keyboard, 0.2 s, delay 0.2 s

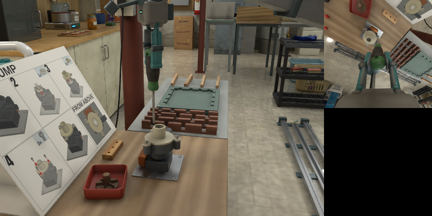R -22 145 712, 1 100 0, -37 0 93, 32. Base. Camera 407, 0 35 94, 100 0 0

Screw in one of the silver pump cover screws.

> a1 r1 q25 x32
